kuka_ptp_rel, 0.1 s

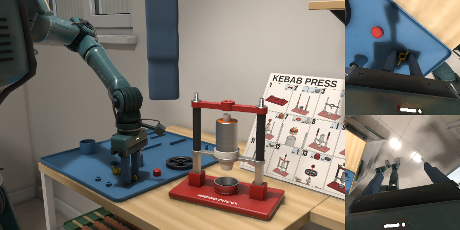R joints -19 122 32 112 -58 87 -144, 378 -325 383, 0 0 -100, 0 -100 0, 110. L joints 64 76 -106 122 -120 60 27, 287 325 21, -1 0 -100, -47 -88 0, 34. Torso joints 479. Base. Camera 376 -652 425, 3 97 -24, 100 -3 -2

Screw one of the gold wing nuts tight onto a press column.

L: PTP_REL {A1 -0.05, A2 -0.04, A3 -0.02, A4 -0.12, A5 -0.01, A6 -0.09, A7 -0.05}
